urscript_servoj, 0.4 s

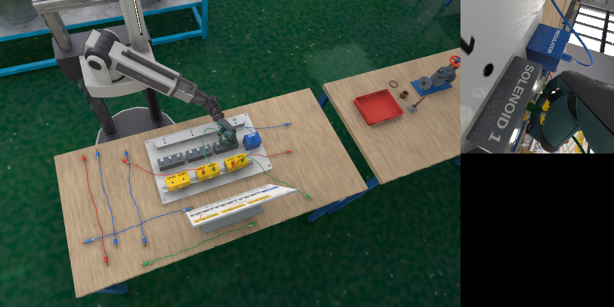R joints -58 66 70 -85 -42 29, 516 448 876, 80 -41 -44, 45 89 -2, 0, tips 18 36 105, 20 58 104, 7 32 70, -8 29 64, -17 31 57. Torso joints 708. Base. Camera 1155 91 2276, -38 23 -90, 35 93 9
servoj([-1.0182, 1.1433, 0.070, -1.4866, -0.7299, 0.5110])
rq_move(255)
set_thumb([0.018, 0.036, 0.105])
set_index([0.020, 0.058, 0.104])
set_middle([0.007, 0.032, 0.070])
set_ring([-0.008, 0.029, 0.064])
set_little([-0.017, 0.031, 0.057])
set_torso([0.708])
set_base([0.000, 0.000, 0.0000])

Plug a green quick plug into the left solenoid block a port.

servoj([-1.0175, 1.1455, 0.070, -1.4822, -0.7279, 0.5108])
set_thumb([0.018, 0.034, 0.105])
set_index([0.019, 0.060, 0.105])
set_middle([0.007, 0.033, 0.070])
